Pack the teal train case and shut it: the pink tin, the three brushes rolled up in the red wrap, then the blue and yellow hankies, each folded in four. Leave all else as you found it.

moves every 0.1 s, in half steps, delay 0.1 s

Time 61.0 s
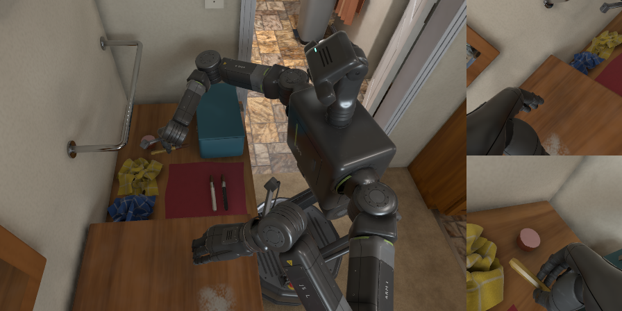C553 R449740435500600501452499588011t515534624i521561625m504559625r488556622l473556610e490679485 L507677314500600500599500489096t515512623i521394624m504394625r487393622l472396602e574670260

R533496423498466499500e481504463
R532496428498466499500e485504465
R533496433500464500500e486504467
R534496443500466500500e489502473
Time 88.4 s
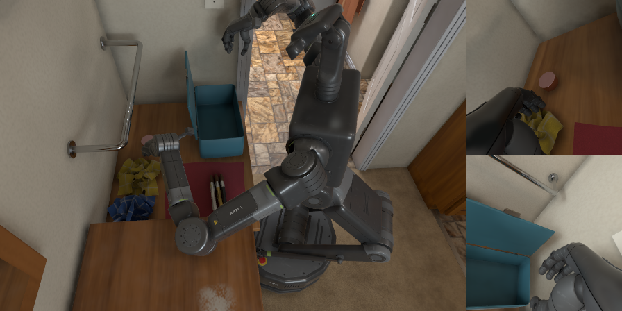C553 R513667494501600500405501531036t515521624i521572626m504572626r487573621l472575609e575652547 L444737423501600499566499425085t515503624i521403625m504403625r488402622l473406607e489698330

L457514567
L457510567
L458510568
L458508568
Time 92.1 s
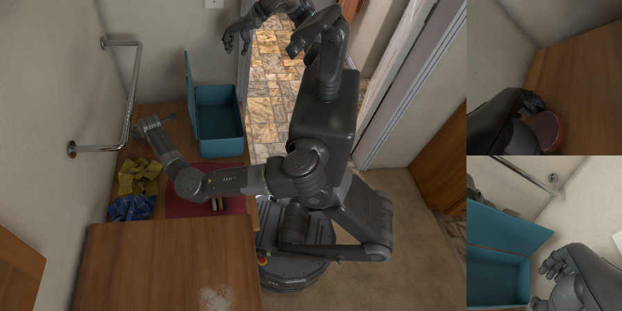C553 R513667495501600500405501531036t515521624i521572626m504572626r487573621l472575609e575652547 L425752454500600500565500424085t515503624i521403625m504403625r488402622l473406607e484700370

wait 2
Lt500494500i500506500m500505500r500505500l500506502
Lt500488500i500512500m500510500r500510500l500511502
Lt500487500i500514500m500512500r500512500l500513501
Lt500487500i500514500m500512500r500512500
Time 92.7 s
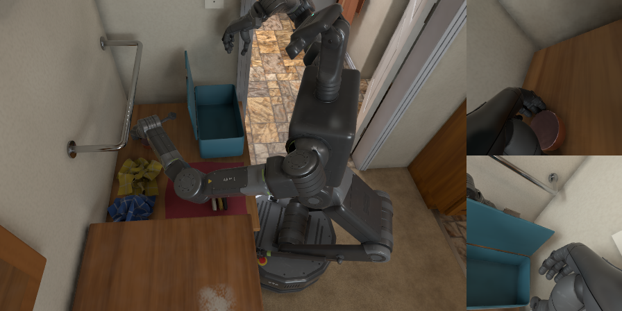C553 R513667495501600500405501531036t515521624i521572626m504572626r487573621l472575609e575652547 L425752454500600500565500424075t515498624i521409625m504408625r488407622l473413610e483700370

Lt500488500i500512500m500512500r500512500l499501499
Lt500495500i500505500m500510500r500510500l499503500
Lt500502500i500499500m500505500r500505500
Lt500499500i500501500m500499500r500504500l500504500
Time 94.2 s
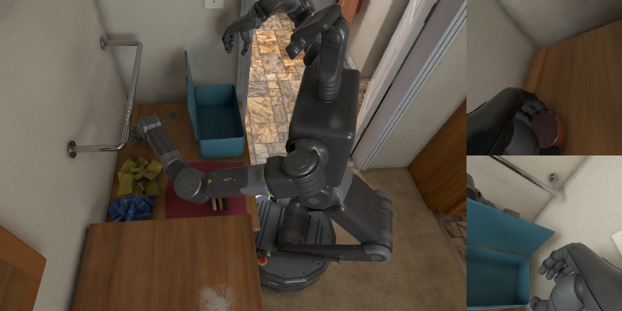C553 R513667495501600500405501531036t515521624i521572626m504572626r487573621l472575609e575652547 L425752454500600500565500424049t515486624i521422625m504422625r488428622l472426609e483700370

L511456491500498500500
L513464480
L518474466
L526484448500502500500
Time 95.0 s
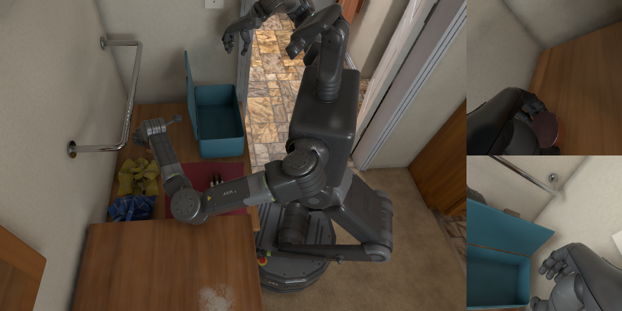C553 R513667494501600500405501531036t515521624i521572626m504572626r487573621l472575609e575652547 L433741439499600500565501424049t515486624i521422625m504422625r488428622l472426609e483700350

L547490416499504497500
L549488427499504497500
L552486438501504498500
L555480455500506500500
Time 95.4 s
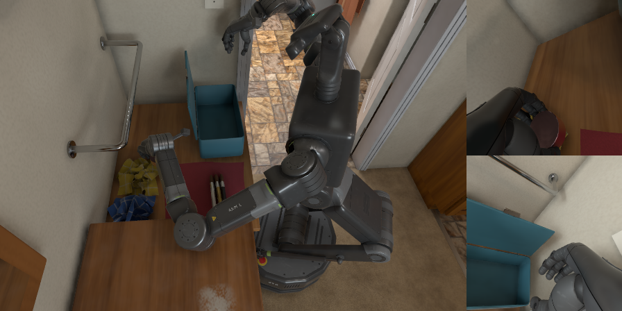C553 R513667494501600500405501531036t515521624i521572626m504572626r487573621l472575609e575652547 L442739422499600500563500422049t515486624i521422625m504422625r488428622l472426609e488699331

L557474466498506499500
L561466474498508499500
L567462476499508497500
L575460479501510498500
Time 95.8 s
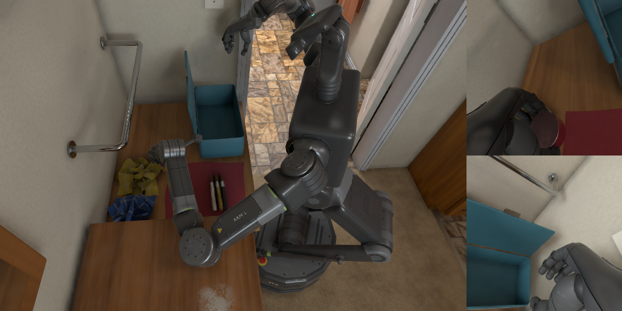C553 R513667494501600500405501531036t515521624i521572626m504572626r487573621l472575609e575652547 L454734415499600500559500420049t515486624i521422625m504422625r488428622l472426609e492696321

L578458481500510500500
L578458485500510500500
L578458488498512499500
L576464491499512497500e504478483
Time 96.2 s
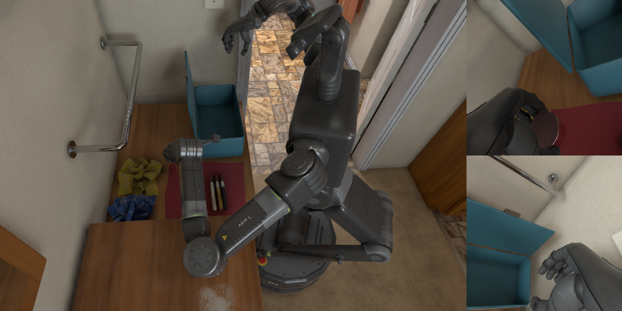C553 R513667494501600500405501531036t515521624i521572626m504572626r487573621l472575609e575652547 L469726411499600500554501416049t515486624i521422625m504422625r488428622l472426609e496693314

L573468496501512498500
L569474508500512500500
L568480524498514499500
L568484546498516499500
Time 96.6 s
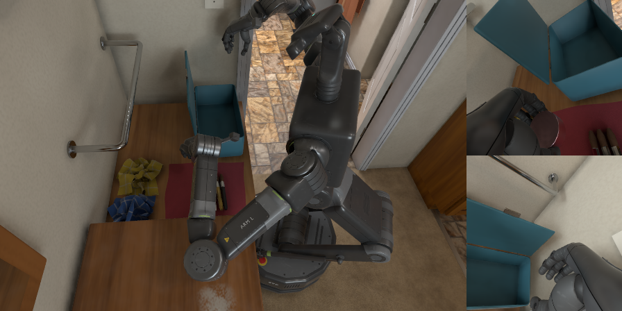C553 R513667494501600500405501531036t515521624i521572626m504572626r487573621l472575609e575652547 L485719410499600500546501411049t515486624i521422625m504422625r488428622l472426609e496690312

L567484562500518500500
L562486576500518500500
L556488584501516498500
L548490586501516498500
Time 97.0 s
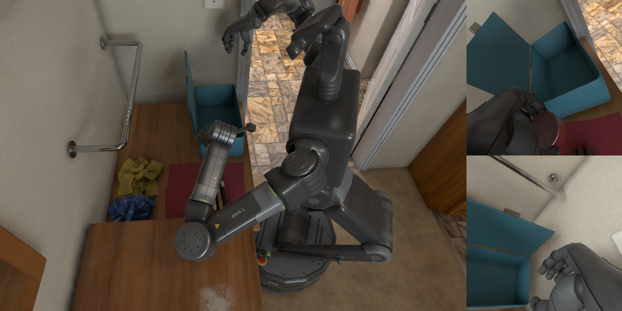C553 R513667494501600500405501531036t515521624i521572626m504572626r487573621l472575609e575652547 L498716422499600500535500406049t515486624i521422625m504422625r488428622l472426609e488694327

L536492582500516500500
L524496579500514500500
L514500575500510500500
L510502577502510501500e492496576
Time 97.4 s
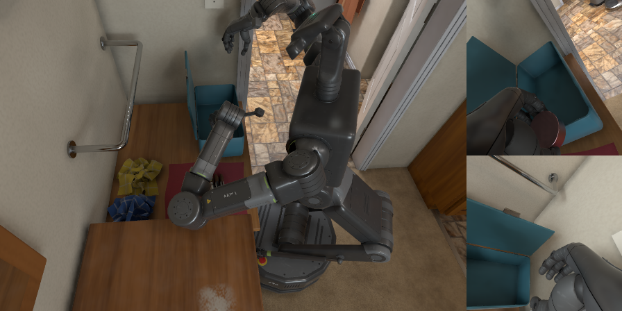C553 R513667495501600500405501531036t515521624i521572626m504572626r487573621l472575609e575652547 L506715440500600499525499403049t515486624i521422625m504422625r488428622l472426609e482696349

L506504579502510501500
L505504578502510501500t500486498m501505499
L504506573503508499500
L503504560503506499500
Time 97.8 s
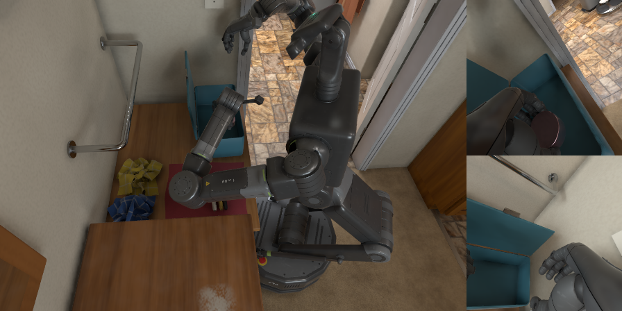C553 R513667495501600500405501531036t515521624i521572626m504572626r487573621l472575609e575652547 L507717457500600499518499402049t515486624i521422625m504422625r488428622l472426609e481695365

L502502547502506501500
L502500526
L502498508
L501498498
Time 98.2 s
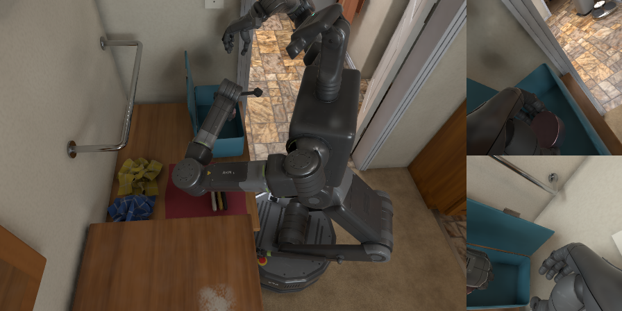C553 R513667495501600500405501531036t515521624i521572626m504572626r487573621l472575609e575652547 L507718467500600500514500401049t515486624i521422625m504422625r488428622l472426609e482695374

hold
hold
L501512503
L503528507
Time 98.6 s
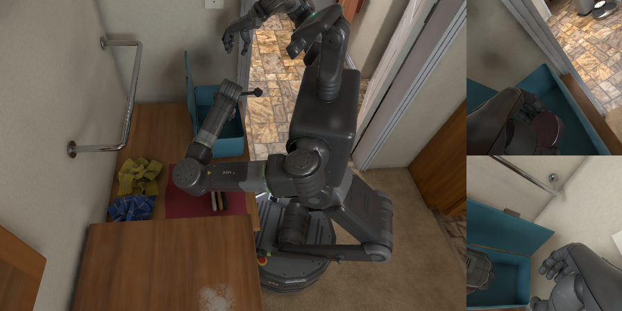C553 R513667494501600500405501530036t515521624i521572626m504572626r487573621l472575609e575652547 L507718467499600500514500401049t515486624i521422625m504422625r488428622l472426609e482695374

L505542511
L504546512501500498500
L502548516
L502548518
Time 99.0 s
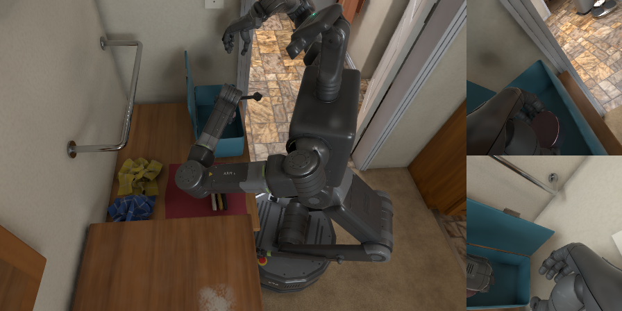C553 R513667495501600500405501531036t515521624i521572626m504572626r487573621l472575609e575652547 L508726470500600500514500401049t515486624i521422625m504422625r488428622l472426609e484699375

L504544527
L504542534
L501538544
L501538549
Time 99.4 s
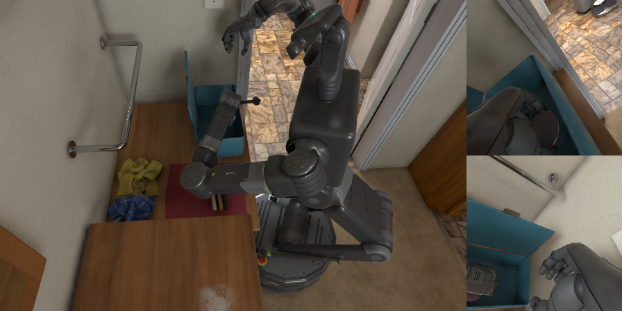C553 R513667495501600500405501531036t515521624i521572626m504572626r487573621l472575609e575652547 L508735476500600500514500401049t515486624i521422625m504422625r488428622l472426609e487704378

L503534546
L503530538
L501526527
L500524517e506502516
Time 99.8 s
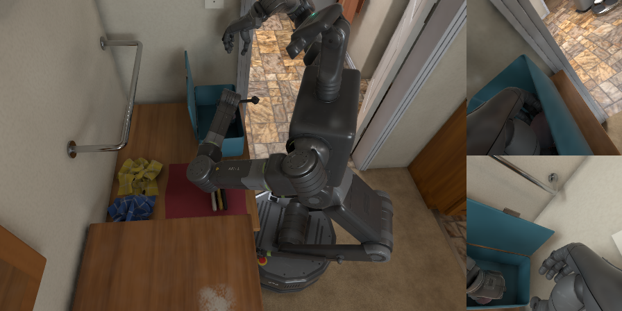C553 R513667495501600500405501531036t515521624i521572626m504572626r487573621l472575609e575652547 L508743485501600500514500401049t515486624i521422625m504422625r488428622l472426609e491707386

L500518510e500496510
L501514506e499492509
L502506504e498494506
hold
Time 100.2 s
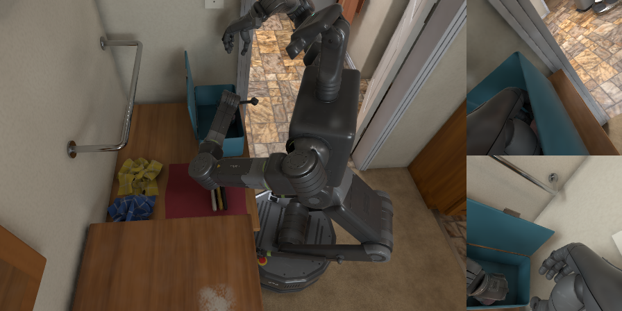C553 R513667495501600500405501531036t515521624i521572626m504572626r487573621l472575609e575652547 L508748488500600500514500401049t515486624i521422625m504422625r488428622l472426609e492706388

Lt502486499
hold
hold
hold
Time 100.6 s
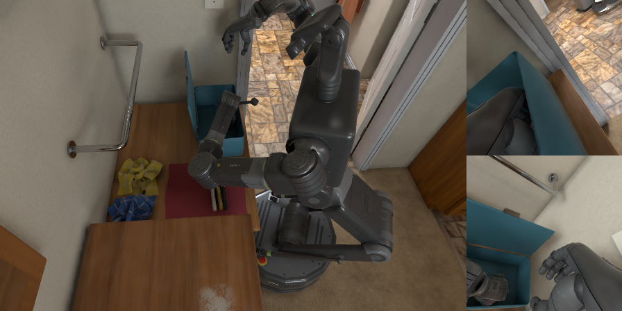C553 R513667495501600500405501531036t515521624i521572626m504572626r487573621l472575609e574652547 L508748489500600500514500401049t516486624i521422625m504422625r488428622l472426609e491706388

L499502497e496492502
L499504497e496490502
L499506497e499494502
L502506497
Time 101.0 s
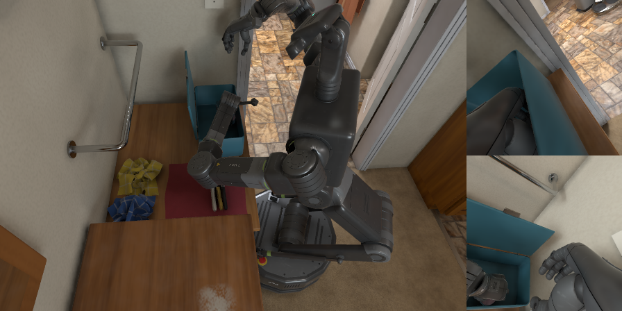C553 R513667495501600500405501531036t515521624i521572626m504572626r487573621l472575609e575652547 L508749489500600500514500401049t516486625i521422625m504422625r488428622l472426609e491705388

L502506497
L501504498
L501504498t500485498
L501504498499500502500
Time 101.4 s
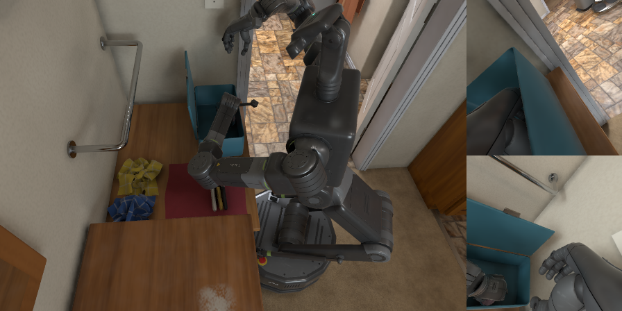C553 R513667495501600500405501531036t515521624i521572626m504572626r487573621l472575609e575652547 L508751489500600500514500401049t516486625i521422625m504422625r488428622l472426609e491705388

L501498498500500500500
hold
hold
hold
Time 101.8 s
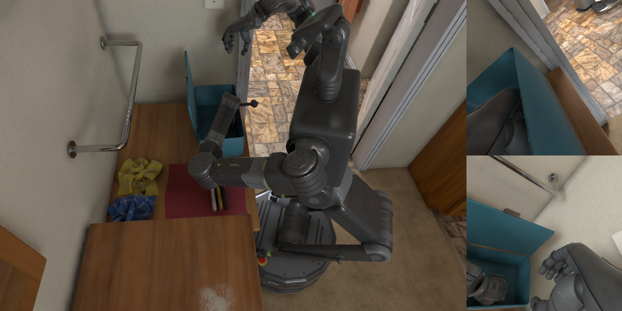C553 R513667495501600500405501531036t515521624i521572626m504572626r487573621l472575609e575652547 L508751489500600500514500401049t515486625i521422625m504422625r488428622l472426609e491705388

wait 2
L501498498499500502500t500492499i500505499m500502500
Lt500499500i500501500m500501500
Lt500501500i500499500m500499500r500499500l500499500
Lt500501500i500498500m500498500r500498500l500498500
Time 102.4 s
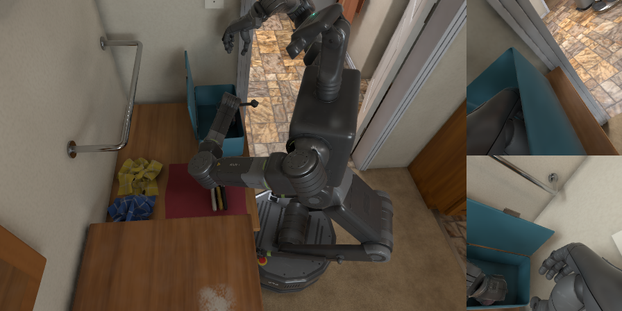C553 R513667495501600500405501531036t515521624i521572626m504572626r487573621l472575609e575652547 L508751489500600500514500401051t515487625i521421625m504422626r488428622l472426609e491705388

Lt500502500i500498500m500498500r500497500l500497500
Lt500502500i500497500m500497500r500496500l500496500
Lt500507500i500493500m500492500r500488500l500488500
Lt500509500i500491500m500490500r500486500l500485499
Lt500507500r500487500
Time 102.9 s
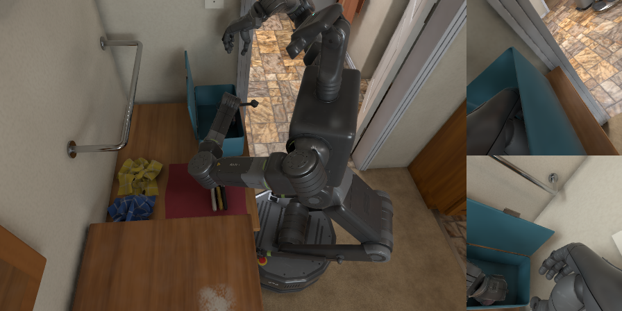C553 R513667495501600500405501531036t515521624i521572626m504572626r487573621l472575609e575652547 L508751489500600500514500401062t515492625i521415625m504415626r488419622l472416610e491705388

Lt500503500
hold
hold
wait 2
L501480496
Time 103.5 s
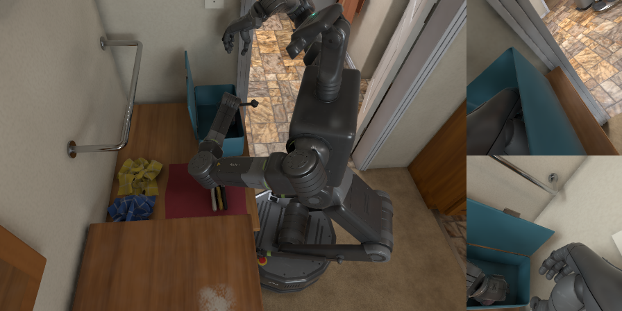C553 R513667495501600500405501531036t515521624i521572626m504572626r487573621l472575609e575652547 L508751489500600500514500401072t515497625i521410625m504410625r488410622l472408608e491705388

L499464494
L496450495
L496446492
L496438481501498498500
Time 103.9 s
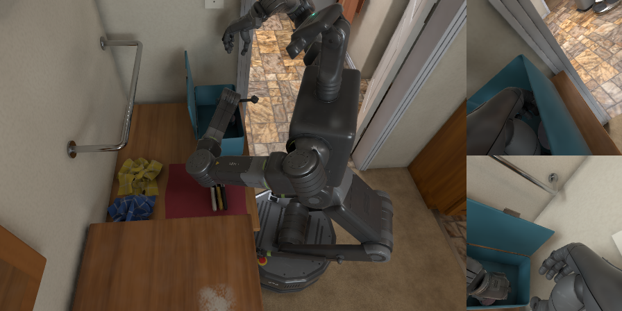C553 R513667495501600500405501531036t515521624i521572626m504572626r487573621l472575609e575652547 L508744488500600500514500401072t515497625i521410625m504410625r488410622l472408608e490703388

L496436466
L496432449500498500500
L498430436500498500500
L498428428500496500500e471464454
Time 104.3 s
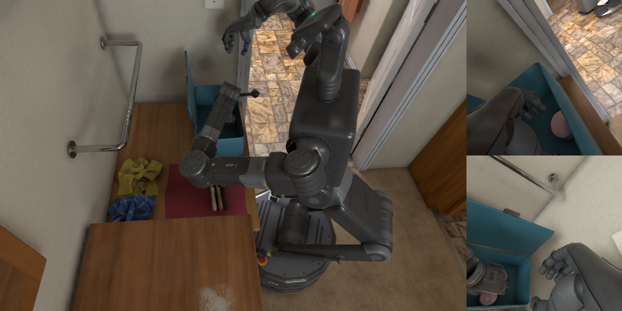C553 R513667495501600500405501531036t515521624i521572626m504572626r487573621l472575609e575652547 L507730480500600501515501401072t515497625i521410625m504410625r488410622l472408608e486698384

L498432431498496499500
L500456457
L501482484
L502498497
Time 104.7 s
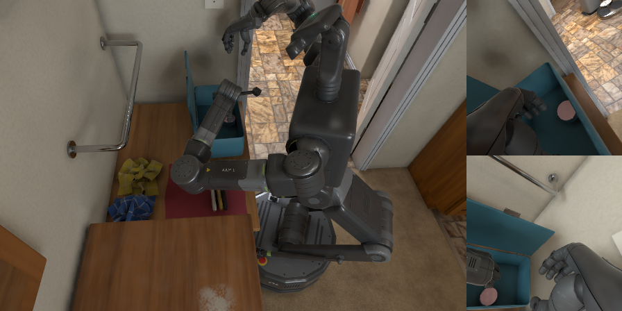C553 R513667494501600500405501531036t515521624i521572626m504572626r487573621l472575609e575652547 L506719469500600501517501402072t515497625i521410625m504410625r488410622l472408608e481692375

hold
hold
hold
L498488464500492500500t500498500i500503500m500503500r500503500l500505501
L494478431499486502500t500492500i500509500m500508500r500508500l500511501
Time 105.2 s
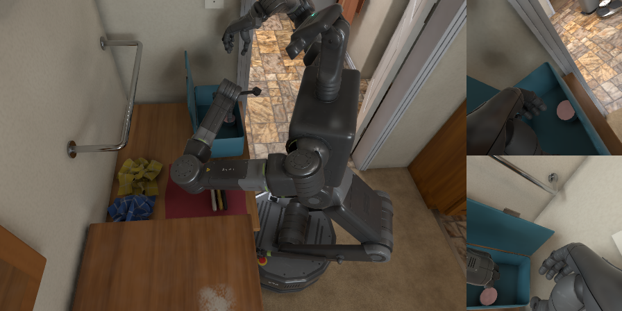C553 R513667495501600500405501531036t515521624i521572626m504572626r487573621l472575609e575652547 L506720469501600500517500401072t515497625i521410625m504410625r488410622l472408608e481692375

L492472412501482503500t500489500i500512500m500512500r500512500l500514501
L493472411500482500500t500489500i500512500m500512500r500512500l500506500
L494474413500482500500t500490500i500505500m500505500r500505500l500504500
L491476417500482500500t500497500i500504500m500505500r500504500
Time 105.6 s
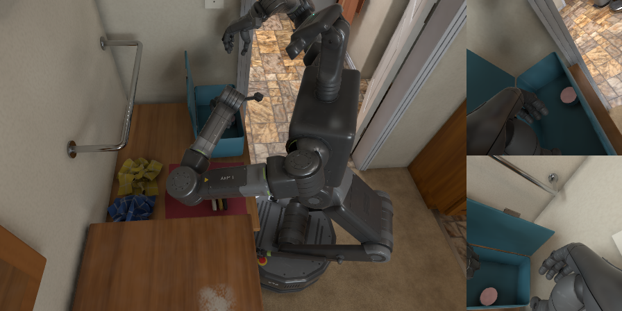C553 R513667494501600500405501530036t515521624i521572626m504572626r487573621l472575609e575652547 L505715454500600501528501404051t515487625i521421625m504421626r488421622l472421609e479691362

L489480420500482500500t500497500
L484486421498480499500m500502500
L475490423497478501500t500493499i500504499m500502499
L464492425498476499500t500499500i500501500m500501500e515484421
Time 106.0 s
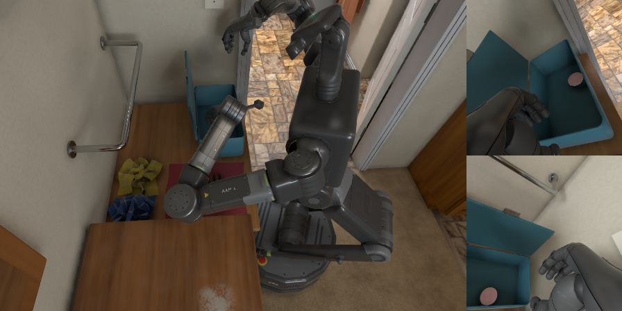C553 R513667495501600500405501531036t515521624i521572626m504572626r487573621l472575609e575652547 L502711437500600501541501409042t515482625i521425625m504426626r488424622l472422609e480689347

L450494425500474500500m499500500e522482414
L437494426500472500500m500499500
L434496431500472500500t500501500
L436494437500474500500
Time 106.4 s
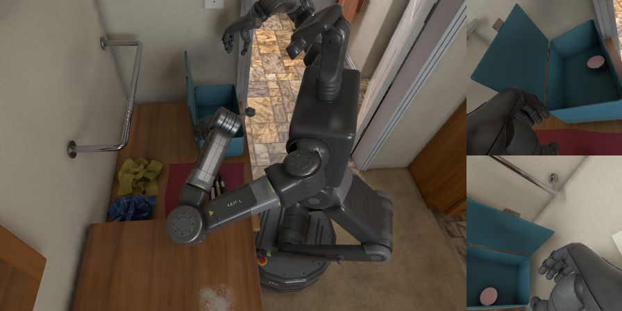C553 R513667494501600500405501531036t515521624i521572626m504572626r487573621l472575609e575652547 L492710422500600500557500418039t515481625i521426625m504426625r488425622l472422609e484686330

L446496448499478502500
L458496459499482502500
L479498478
L493498493
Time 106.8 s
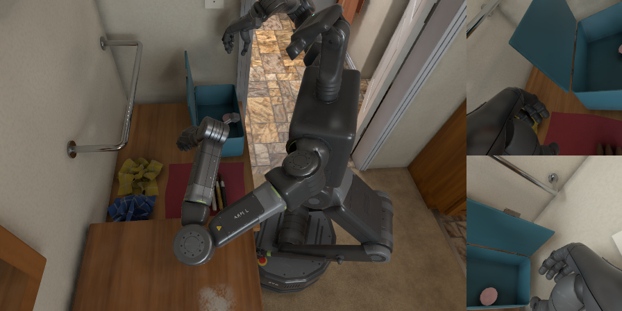C553 R513667494501600500405501531036t515521624i521572626m504572626r487573621l472575609e575652547 L480709411499600500570500428040t515481625i521426625m504425625r488425622l472422609e489684318

L500498500500500500500
hold
hold
B497500504
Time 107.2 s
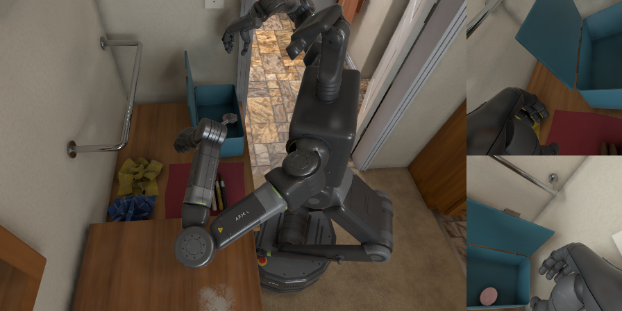C553 R513667494501600500405501531036t515521624i521572626m504572626r487573621l472575609e575652547 L479709411500600500571500429040t515481625i521426625m504425625r488425622l472422609e490684317

B487502516
B474503533
B462504549
B453504561
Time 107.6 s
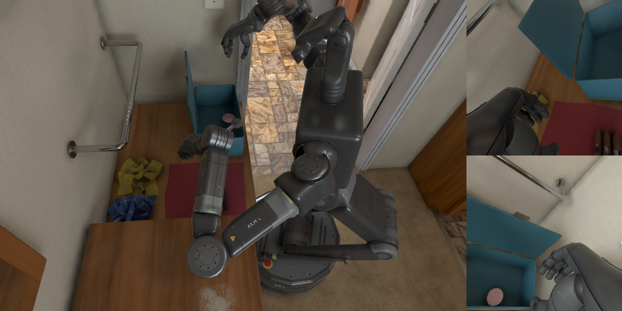C553 R513667487501600500403501524036t515521624i521572626m504572626r487573621l472575609e574652544 L486710401500600500575500434040t515481625i521426625m504425625r488425622l472422609e499684311

B447505568
B447505567
B451505562
B460504551
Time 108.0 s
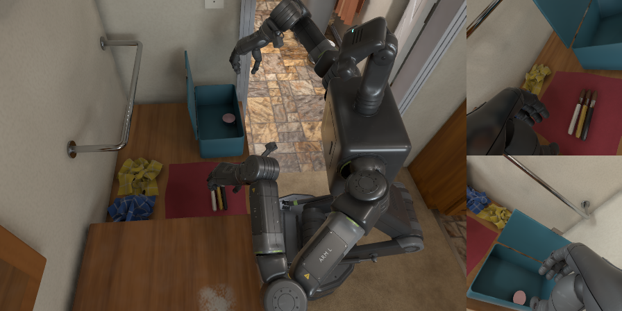C553 R522666464500600500400500505036t515521624i521572626m504572626r487573621l472575609e568652532 L511709374499600500586501450040t515481625i521426625m504425625r488425622l472422609e539684289

B471503537
B484501521
hold
hold
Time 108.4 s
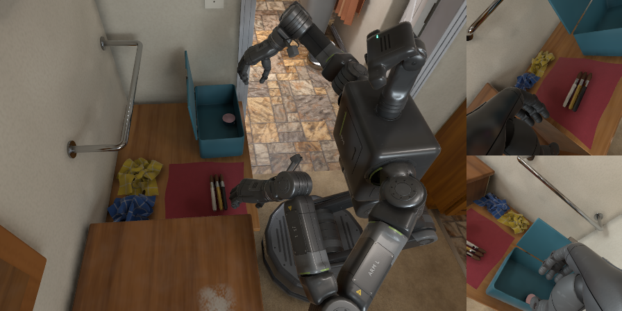C553 R528666454500600500400500496036t515521624i521572626m504572626r487573621l472575609e566652525 L525709363499600500591501458040t515481625i521426625m504425625r488425622l472422609e566684280

hold
hold
hold
hold
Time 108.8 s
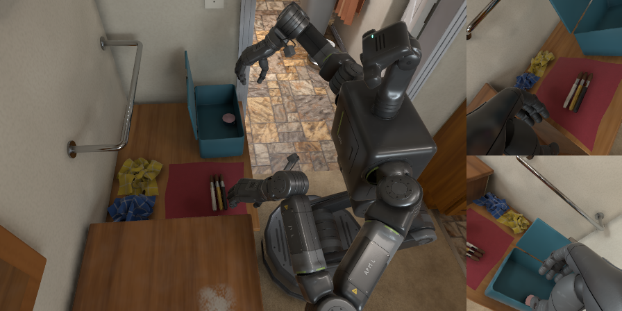C553 R526667454501600500400501496036t515521624i521572626m504572626r487573621l472575609e566652525 L524710364500600500591500458040t515481625i521426625m504425625r488425622l472422609e566684280

hold
hold
R501520484500498500500t500503500i500496500m500496500r500497500l500497500 L498504506500498500500t500496500i500503500m500503500r500504500l500503500
R503540468500494500500i500498500m500499500r500495500l500495500 L498508513500494500500t500495500i500505500m500505500r500505500l500504500
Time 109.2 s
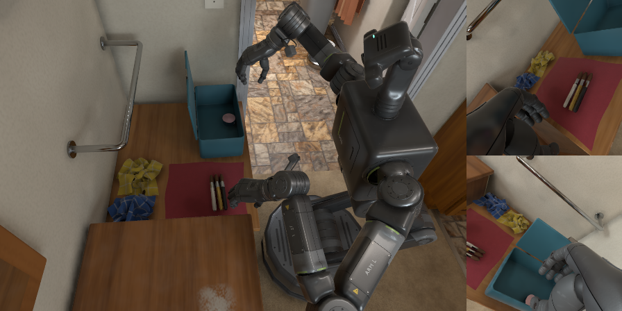C553 R526667454501600500400501496035t515521624i521572626m504572626r487573621l472575609e566652525 L524709364499600500591500458040t515481625i521426625m504425625r488425622l472423609e566684280

R502558455500490500500t500508499i500496499m500498499 L498512521500492500500t500495500i500505500r500505500l500504500
R502566448499490502500t500503500i500498500m500498500 L496512524500490500500t500496500i500504500m500505500r500504500l500505500
R503576442499490502500t500503499i500497499 L495514525500490500500t500496499m500501500r500503500
R502580441500488500500t500499500i500499500 L495516525500490500500t500499500m500501500l500502500
